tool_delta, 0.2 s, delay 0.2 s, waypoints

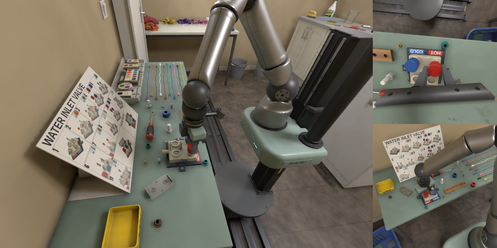R 33 482 411, 0 100 0, 29 0 -96, 33. Base. Camera 1379, 2 67 74, 100 -3 0

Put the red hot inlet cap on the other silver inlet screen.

R500500504500500501494 B500499500
